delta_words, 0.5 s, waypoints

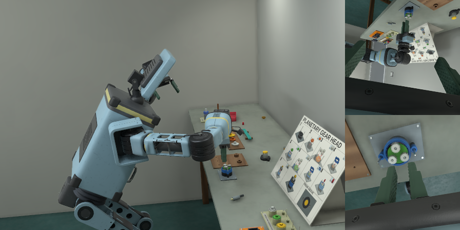R 183 750 1727, 1 100 1, 3 1 -100, 19. L -65 492 2051, 44 62 -65, 87 -12 48, 110. Base. Camera 1645, -2 29 96, 100 8 0

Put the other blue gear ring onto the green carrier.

R left 31 up 32 near 9 tipaway 0 L right 0
